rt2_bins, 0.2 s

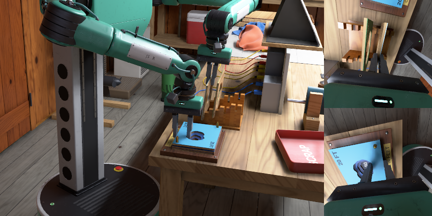R 581 -207 40, 1 -1 -100, -91 -41 -1, 31. L 520 35 140, -6 -2 -100, -91 -41 6, 5. Base. Camera 1295 -1232 612, -57 74 -37, 78 62 4

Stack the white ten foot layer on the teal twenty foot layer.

0 128 128 128 128 128 128 148 128 128 134 128 128 128 255 128 128 128
